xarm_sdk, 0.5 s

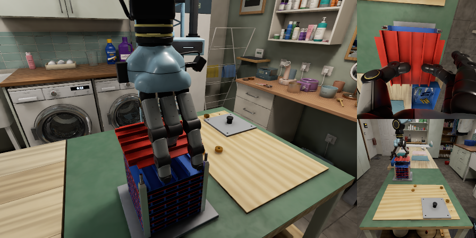R 885 4 213, -1 1 -100, 92 39 0, 24, tips 0 -26 158, 30 95 176, 0 22 161, -30 95 177. Base. Camera 1213 17 413, -89 7 -44, 7 100 1
arm.set_servo_cartesian([885.4, 3.8, 212.9, -179.8, -0.4, 113.2])
arm.set_gripper_position(133)
arm.move_thumb(0.0, -25.6, 157.9)
arm.move_index(30.3, 94.5, 176.2)
arm.move_middle(0.0, 21.6, 160.6)
arm.move_ring(-30.3, 94.8, 176.6)
base.move(0.0, 0.0, 0.0)

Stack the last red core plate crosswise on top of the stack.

arm.set_servo_cartesian([886.0, 1.3, 205.9, -179.9, -0.1, 113.2])
arm.set_gripper_position(52)
arm.move_thumb(0.0, -20.2, 155.3)
arm.move_index(30.3, 95.0, 175.9)
arm.move_middle(0.0, 13.6, 157.4)
arm.move_ring(-30.3, 95.0, 176.1)
